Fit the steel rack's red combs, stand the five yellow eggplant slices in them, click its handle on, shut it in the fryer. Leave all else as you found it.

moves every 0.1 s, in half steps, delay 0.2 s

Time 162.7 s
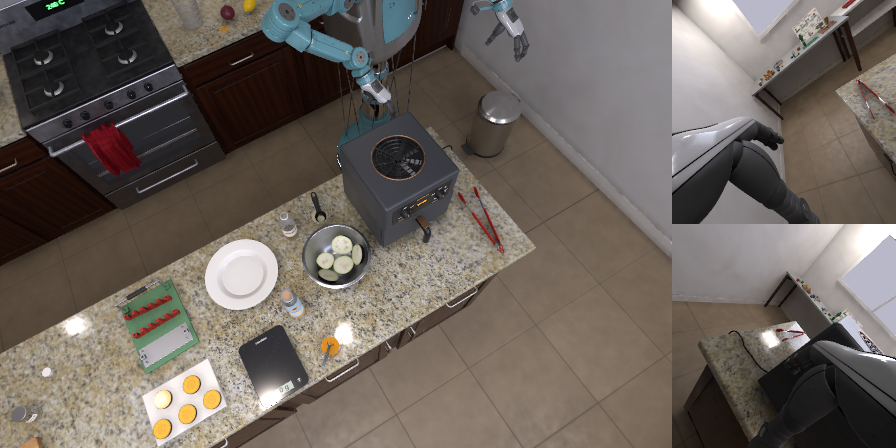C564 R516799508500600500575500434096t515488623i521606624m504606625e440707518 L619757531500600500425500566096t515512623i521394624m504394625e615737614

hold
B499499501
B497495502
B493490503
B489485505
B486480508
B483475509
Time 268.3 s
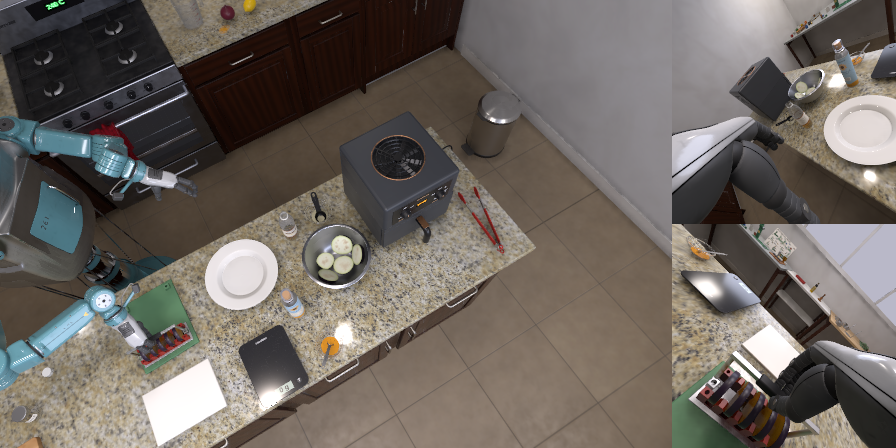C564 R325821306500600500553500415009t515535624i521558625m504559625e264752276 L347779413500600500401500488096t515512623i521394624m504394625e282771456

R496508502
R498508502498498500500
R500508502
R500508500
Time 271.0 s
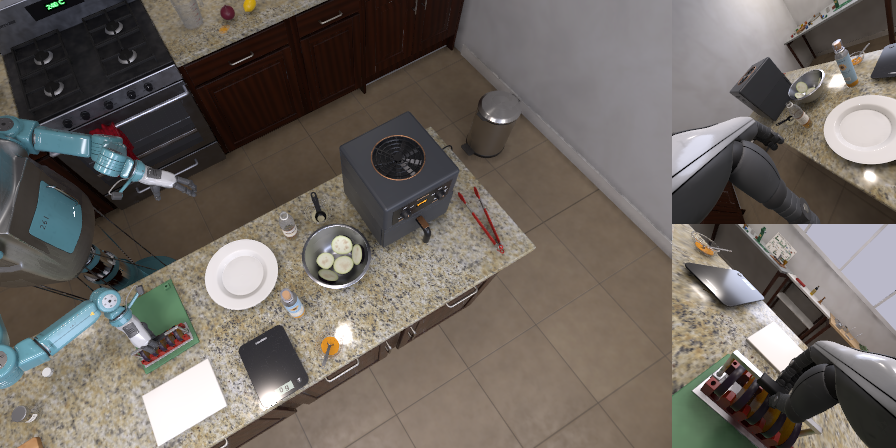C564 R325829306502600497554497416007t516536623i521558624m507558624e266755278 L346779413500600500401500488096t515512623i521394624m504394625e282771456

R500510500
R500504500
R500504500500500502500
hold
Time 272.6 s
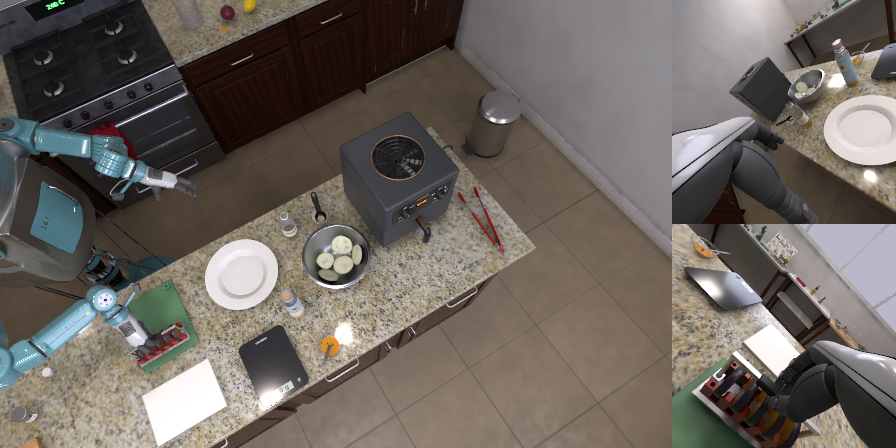C564 R325823306500600497555498416009t515535624i521558625m504558625e264754277 L347779413500600500401500488096t515512623i521394624m504394625e282771456

Rt502520493i499488496
hold
R498498500m500493497
Rt501520493
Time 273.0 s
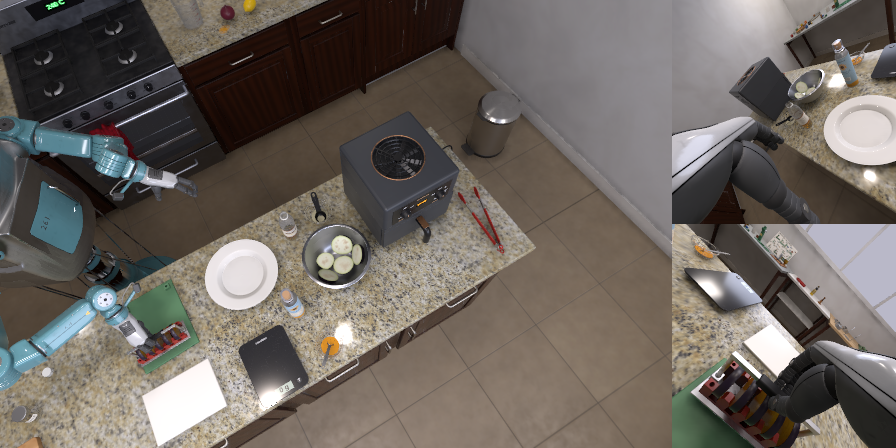C564 R325823306500600497555498416009t516534624i521558625m504558625e264754277 L347779413500600500401500488096t515512623i521394624m504394625e282771456

hold
R500496502
hold
hold
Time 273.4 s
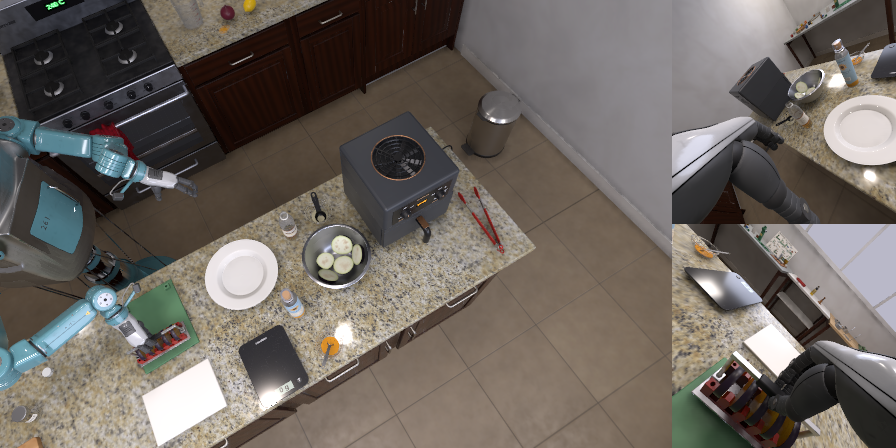C564 R324823306500600497555498416009t515535624i521558625m504558626e264754277 L347779413500600500401500488096t515512623i521394624m504394625e282771456

hold
hold
R497484518500496500500 L496508510492500498500t500499500i500501500m500501500
R494470538500490500500 L493518520484500497500t500494501i500506501m500507500e492532536
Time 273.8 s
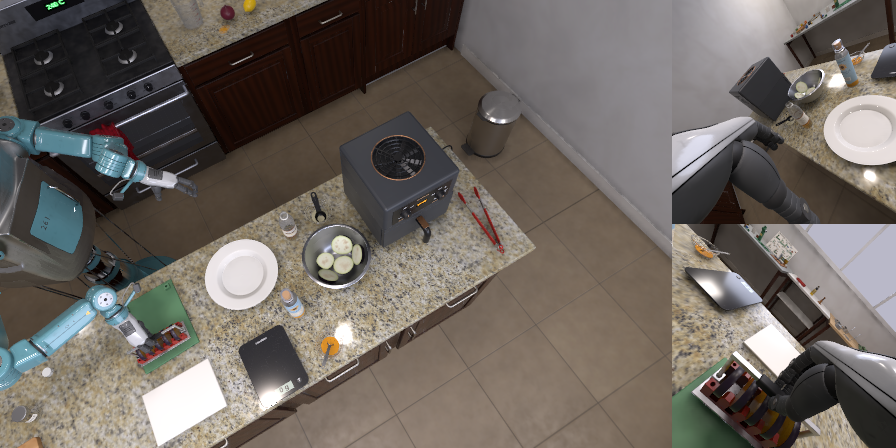C564 R325823307500600497555498416009t515535624i521558625m504558626e264754277 L347779413500600500401500488096t515512623i521394624m504394625e282771456

R491454558500484500500 L487526533476498497500t500489501i500511501m500512500e487542559
R487446571502480500500e521480515 L484532541472498497500t500485501i500514501m500512500e479548571
R485442577502478500500e527476519 L484536543468500495500t500487500i500512500m500512500e469552577
R485442577500478502500t500520492e531476525 L484536541468500495500t500488500i500511500m500512500e461552578
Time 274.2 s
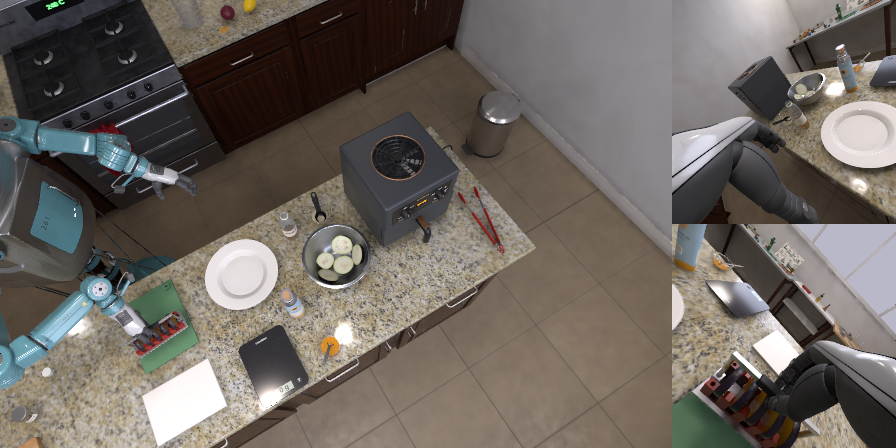C564 R323816318500600498563498423009t515535624i521558625m504558626e267751279 L345784418502599484401500487081t515501624i521406626m504405625e280779467

R485442577500478502500e533476529 L482538541468498495500t500487500i500511500m500512500e457550574
R485442577502478502500e533476531 L482538541468498495500t500494500i500510500m500511500e451552564
R485442579502480500500e536472534 L484536541468500495500t500496500i500505500m500505500
R485444577502480500500e536470538 L484536541468500495500t500497500i500503500m500503500
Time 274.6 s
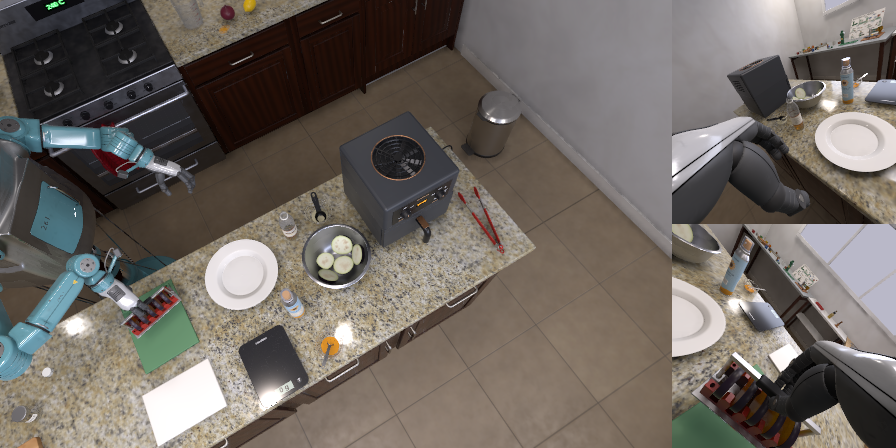C564 R320804334500600498575499434009t515535624i521558625m504559626e274746284 L341792426506592461401501486052t515487624i521420626m504419625e270790482

R487444577500478502500e536470542 L484540541468498495500t500495500i500504500m500502500
R487442577500478502500e534470543 L484540541468498495500t501479496i500514497m500508498
R487442577502478500500e530464547 L484540541468498495500t500498500i500502500m500501500
R485442577502478500500e524446553 L484536539470498495500t499505500i500495500
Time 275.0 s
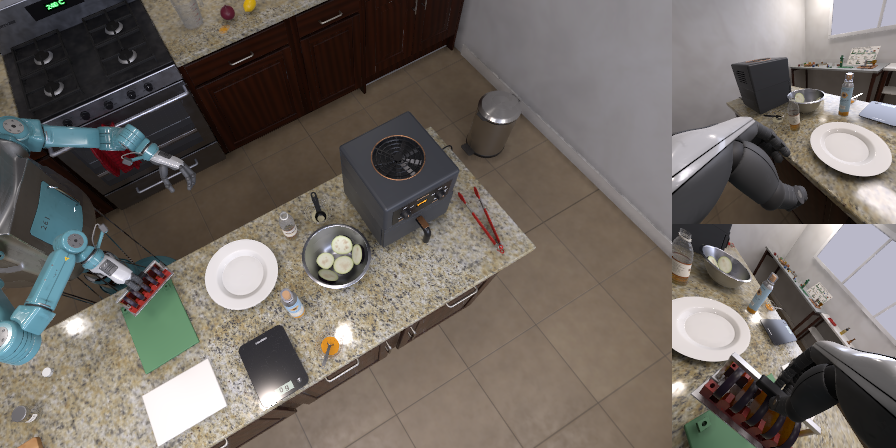C564 R317792351500600499585499447009t515535624i521558625m504559626e282740293 L338799434510580441401501485038t516479624i521427625m504424625e257802491

R485442577502478500500e518438553 L485530533476500495500i500492501
R485446575502480502500e516450553 L489524525480500497500m500498500
R491454562502484502500e510456546 L497514512
R492464546500488500500e504458534
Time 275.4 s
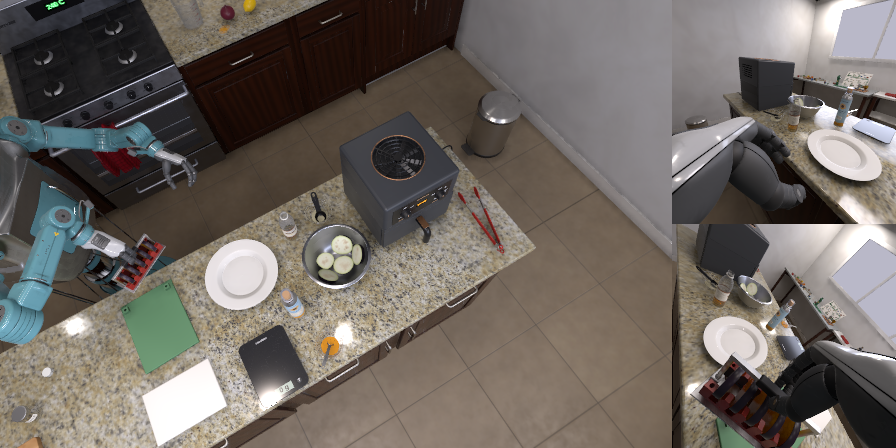C564 R314781367500600500592500461009t514535624i521558625m504559626e287729304 L335805440512567426401501484045t515483624i521423625m504423625e245808495

R495478522500492500500e497470518 L500498500
L498500500500500500500
R500496500
hold
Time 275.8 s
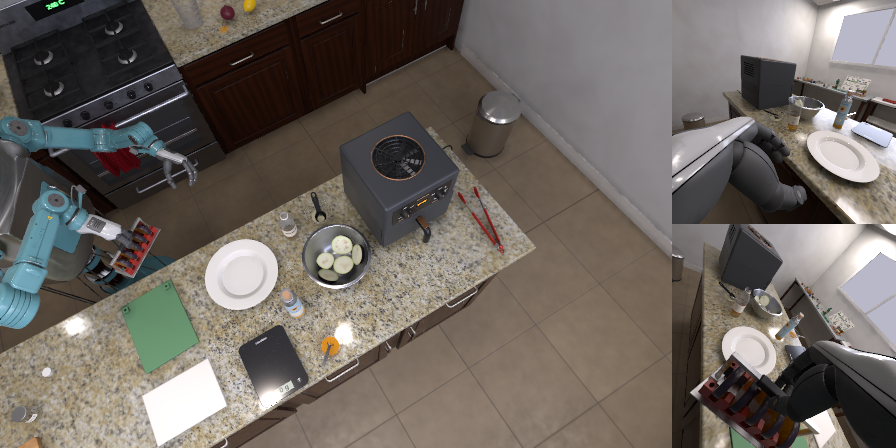C564 R313777373500600500594500467009t514535624i521558625m504559626e287723309 L335806441512566426401501484046t515484624i521423625m504422625e244809495

hold
hold
hold
hold
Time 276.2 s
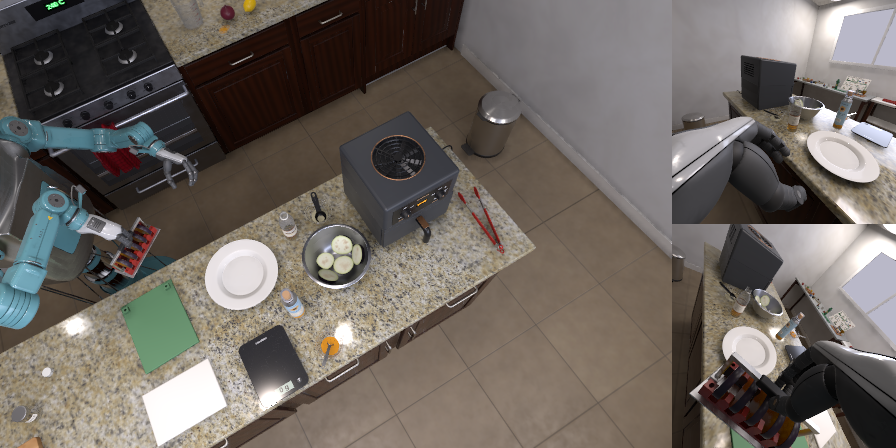C564 R313777373500600500594500467009t514535624i521558625m504559626e287724309 L335806441512566426401501484046t515484624i521423625m504422625e244809495

hold
B501501500
B504503500
R500496500 B509507499
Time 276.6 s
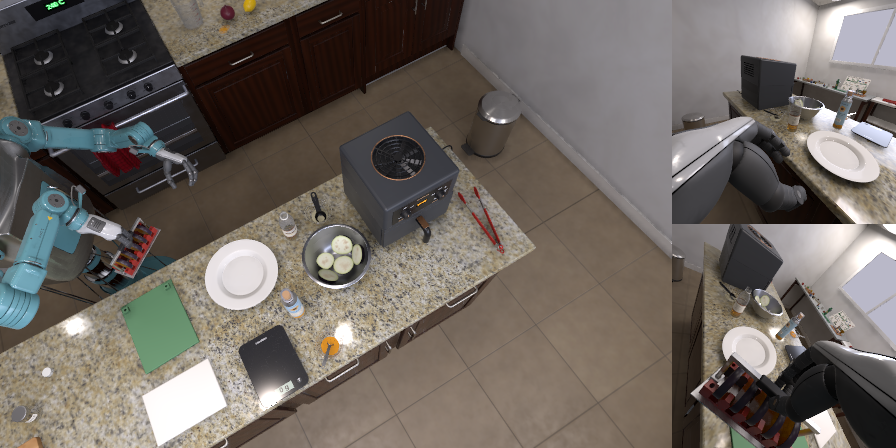C564 R313777373500600500594500466009t514535624i521558625m504559626e287724309 L335806441512566426401501484046t515484624i521423625m504422625e244809495

B514510499
B519514499
B523518499
Rt500519493i499488495m501492496 B528521498
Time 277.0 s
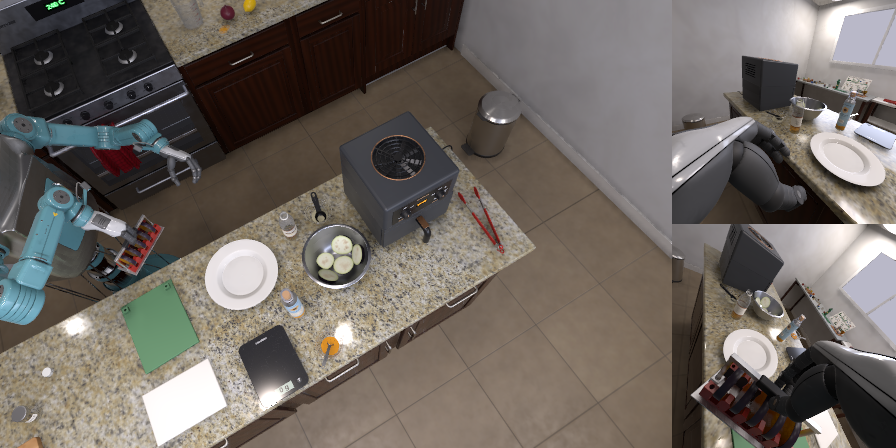C564 R318777378500600500594500466009t514535624i521558625m504559626e292724314 L341806445512566426401501484046t515484624i521423625m504422625e250809500

L500500502 B532524498
B536527497
B540530497
B543533497
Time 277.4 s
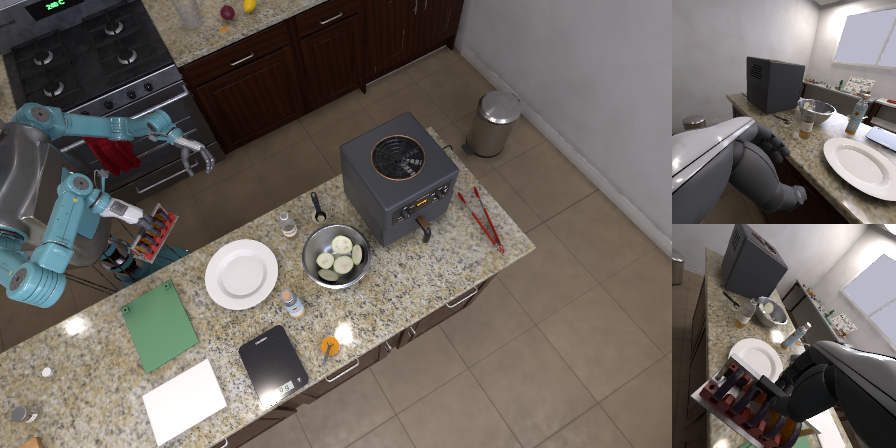C564 R331777389500600500594500466009t514534624i520558625m504559626e304724325 L353806456512566426401501485046t515484624i521423625m504422625e263809512

B546535497
B549537497
B551538497
B553540497
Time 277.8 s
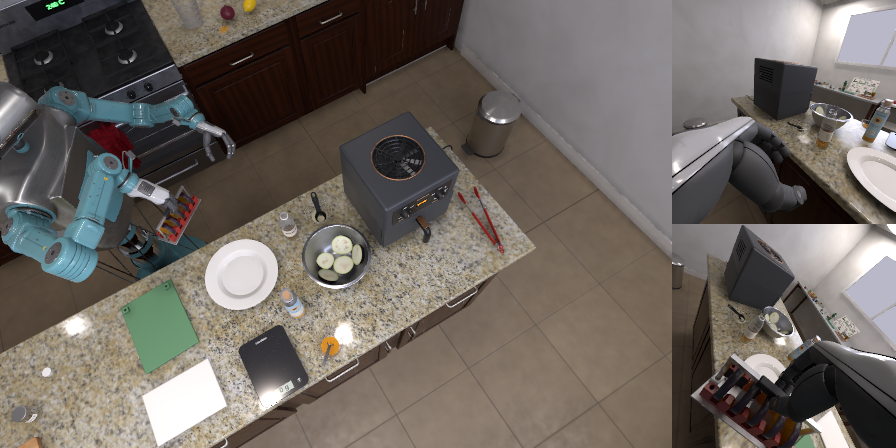C564 R349777406500600500594500465009t514534624i520558625m504558626e322724342 L372806473511566425401501486046t515484624i521423625m504422625e282809529

B555541496
B556542496
B557543496
B557543496
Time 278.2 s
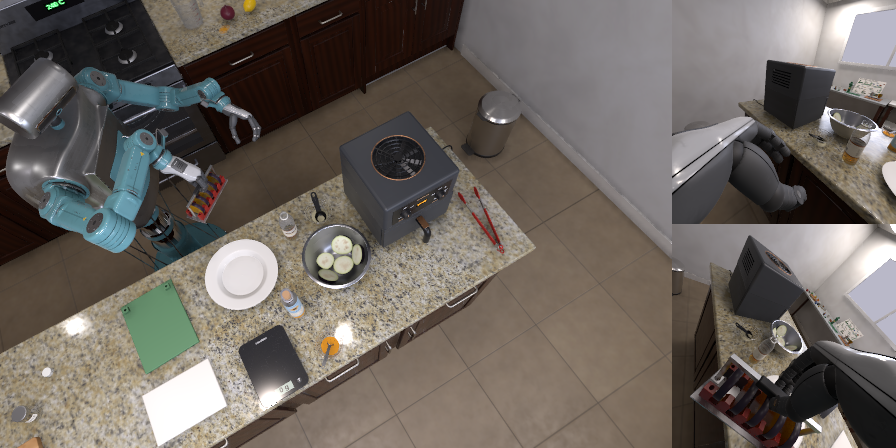C564 R371777426500600500593500464009t514534624i520558625m504559626e343724362 L395806492510566425401501487046t515484624i521423625m504422625e306809550

B557543496
B556543496
B555542497
B554541497
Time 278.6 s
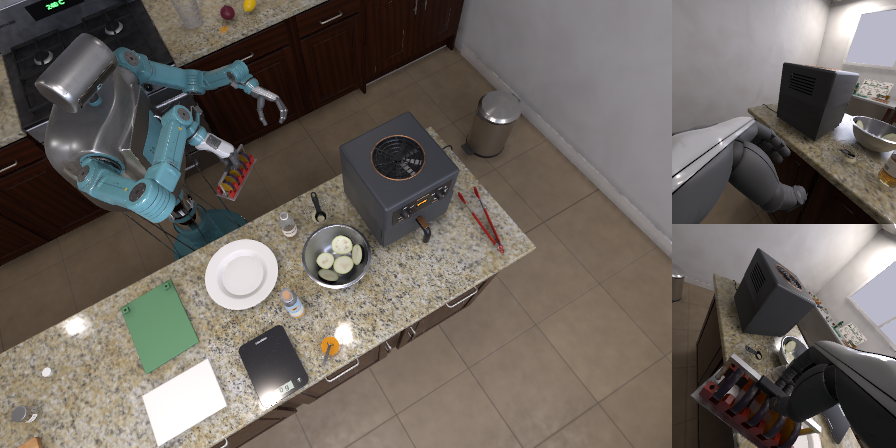C564 R395777446500600500593500462009t514534624i520558625m504559626e365724383 L419806512509566425401501488046t515484624i521423625m504422625e331809571

B553539496
B551538496
B548536497
B545534497
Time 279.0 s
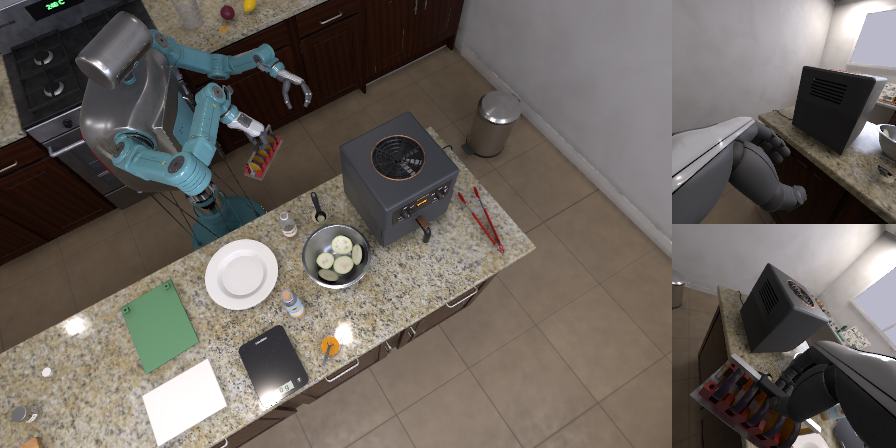C564 R417777464500600500592500461009t514534624i520558625m504559626e387724401 L442806530508566425401501490046t515484624i521423625m504422625e354809590

B541531497
B538529498
B534526498
B530523498
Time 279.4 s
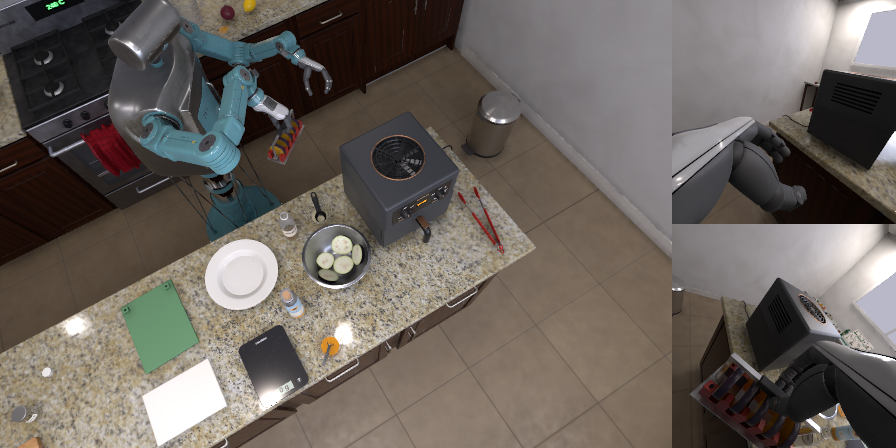C564 R434777479500600500592500461009t514534624i520558625m504559626e404724416 L460806545508566425400501490046t515484624i521423625m504422625e372809605

B526520498
B522516499
B517512499
B512509499
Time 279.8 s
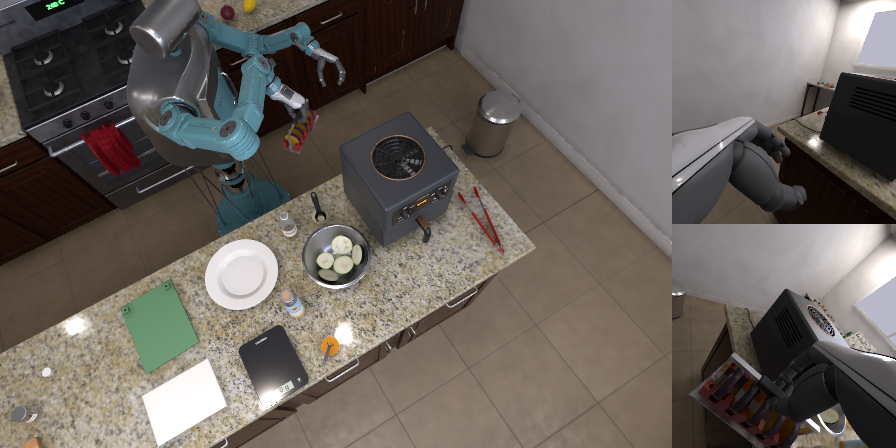C564 R445777488500600500592500460009t514534624i520558625m504559626e415724426 L472806554507566425400501491046t515484624i521423625m504422625e384809615

B507506499
hold
B503502499
B508505498
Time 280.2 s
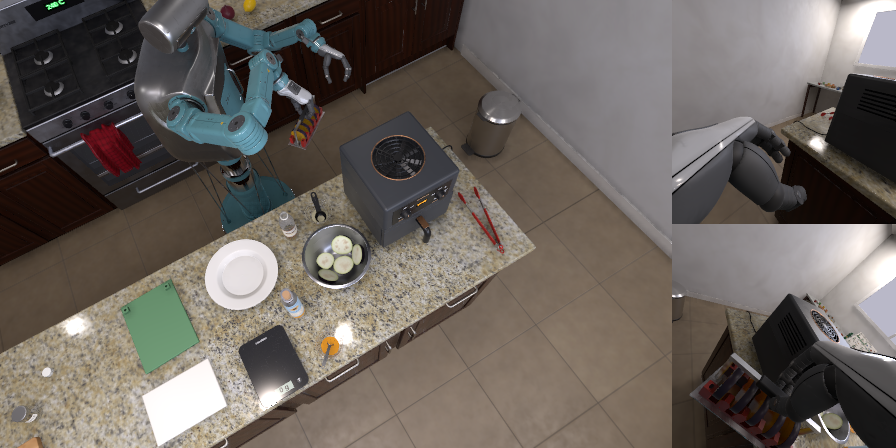C564 R449777491500600500592500460009t514534624i520558625m504559626e418724428 L475806557507566425400501491046t515484624i521423625m504422625e388809617

Rt500520492i500489496 B514508497
B520511496
B526515494
B531518493
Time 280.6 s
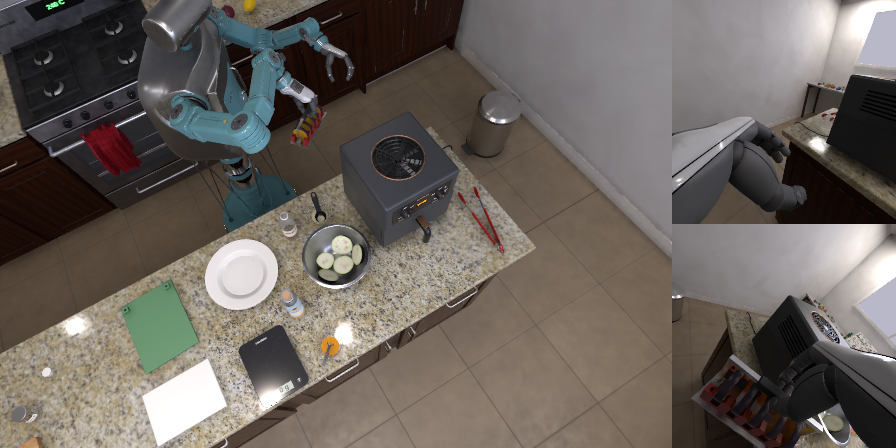C564 R453777493500600500591500459009t514535624i520558625m504559626e422724431 L481806559507566425400501492046t515484624i521423625m504422625e394809620

B535520492
B539522490
B543525489
B547527489
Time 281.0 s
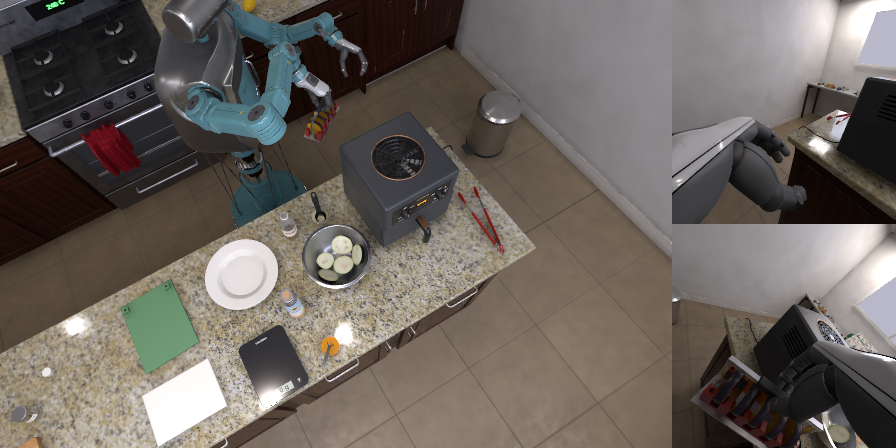C564 R467777500500600500590500457009t513535624i520558625m504559626e435724439 L496806565505566425400501495046t515484624i521423625m504422625e412809629

B551529488
B554531487
B556532486
B558533486
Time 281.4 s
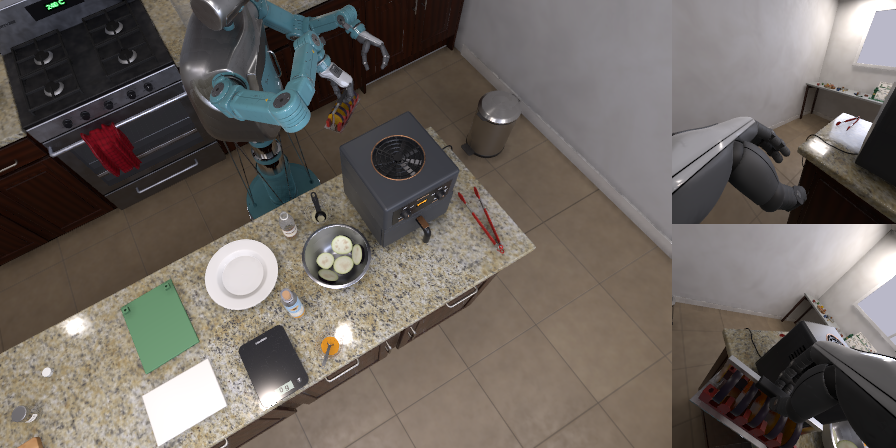C564 R488777509500600500589500454009t513535624i520558625m504559626e453724449 L520806573502566425400501498046t515484624i521423625m504422625e437809640

B560534486
B561535485
B562535485
Rt502520492 B562535485
